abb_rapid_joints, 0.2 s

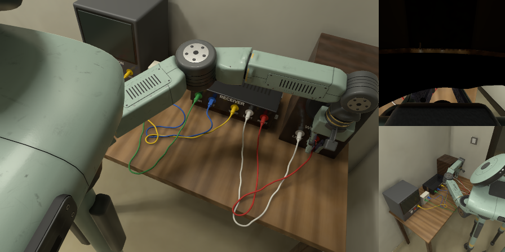R joints 37 104 95 64 85 92 93, 499 -606 850, 17 -4 -99, -22 -98 0, 12. Torso joints 568. Base. Camera -38 -296 1447, 66 8 -75, 19 -98 6
MoveAbsJ [36.5,103.9,94.6,63.6,85.3,91.6,93.1], vmax, fine, tool0;
g_MoveTo 11.6;
Set_torso [567.6];
Set_base [0.0,0.0,0.0];

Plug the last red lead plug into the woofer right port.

MoveAbsJ [36.5,104.1,94.9,63.7,85.9,91.4,93.0], vmax, fine, tool0;
g_MoveTo 0.3;
Set_base [0.1,0.0,0.0];
